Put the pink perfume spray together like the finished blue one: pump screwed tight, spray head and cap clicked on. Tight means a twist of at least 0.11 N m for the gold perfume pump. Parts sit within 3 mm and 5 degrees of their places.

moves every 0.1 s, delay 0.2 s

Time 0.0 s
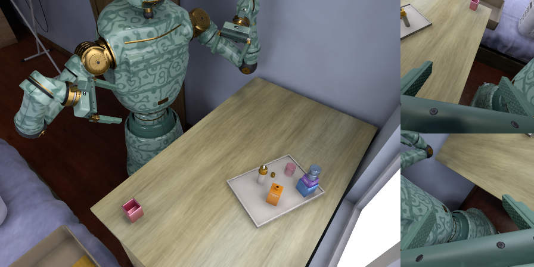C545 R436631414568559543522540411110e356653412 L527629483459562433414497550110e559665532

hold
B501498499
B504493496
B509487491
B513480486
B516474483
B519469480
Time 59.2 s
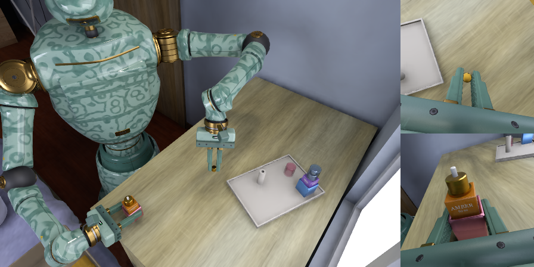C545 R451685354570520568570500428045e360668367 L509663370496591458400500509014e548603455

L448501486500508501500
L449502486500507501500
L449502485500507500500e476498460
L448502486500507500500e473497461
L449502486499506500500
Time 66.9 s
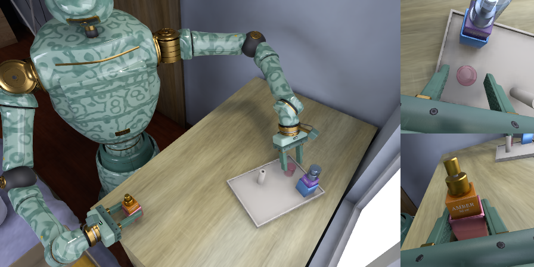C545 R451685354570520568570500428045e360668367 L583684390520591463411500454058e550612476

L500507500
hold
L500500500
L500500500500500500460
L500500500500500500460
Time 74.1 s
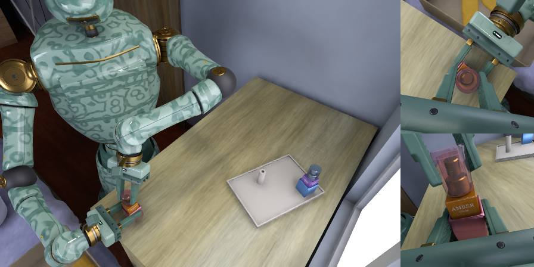C545 R451685354570520568570500428045e360668367 L446671349484590460407500537032e516608408

L499496500
L499495500
hold
hold
hold
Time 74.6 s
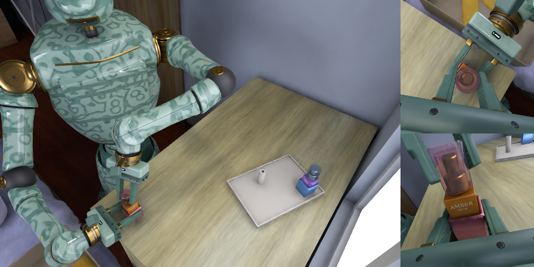C545 R451685354570520568570500428045e360668367 L446670349485591461407500537032e516607407

L500501500
L500503500
hold
R500501500500500500524 L500500501500500500517
hold
hold
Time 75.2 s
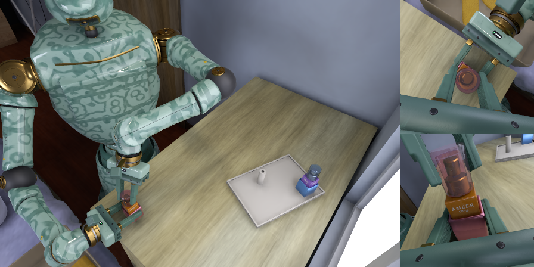C545 R451685354570520568570500428045e360668367 L446671349485591461407500537032e516607407

hold
R498499500 L500499501
R493497494 L501493502
R486495487 L502485505499500500520
R479491480 L504478511
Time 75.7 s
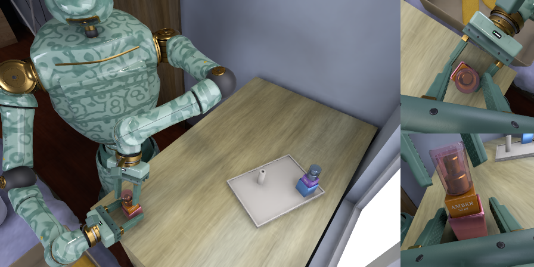C545 R451685354570520568570500428069e360668367 L446671350484591461407500537049e516607407

R473488474 L506475518500500500500e510480510
R472484473 L508476522
R474484476 L509481523
R480487481 L507486519
R487491488 L505491513
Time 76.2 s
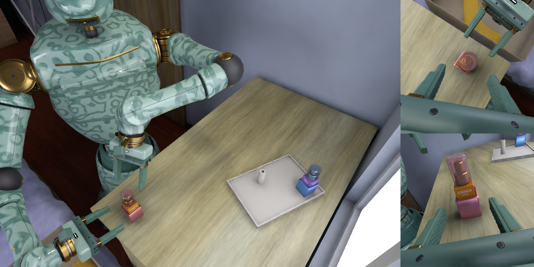C545 R438679341570521568570500428069e354662361 L450659357484590460407500537069e521599412

R494495495 L502496507
R498499499
R500500500
hold
hold
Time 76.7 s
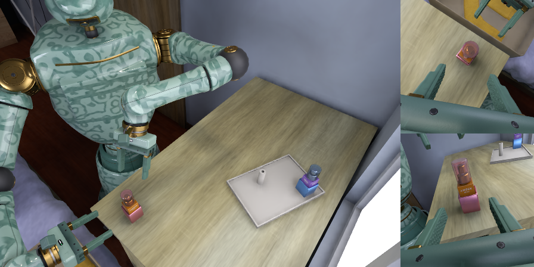C545 R433676337570521568570500429069e352658358 L451656362484591460407500537069e524596416

hold
L500499500
R500499501
hold
hold
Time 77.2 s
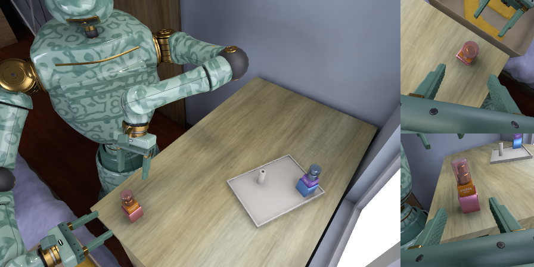C545 R433676337570521569570500429069e352658358 L451656362484591461407500537069e524596416

hold
hold
hold
hold
hold
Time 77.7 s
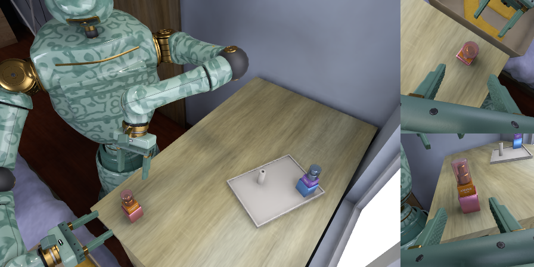C545 R433676337570521569570500429069e352658358 L451656362484591461407500537069e524596416

done
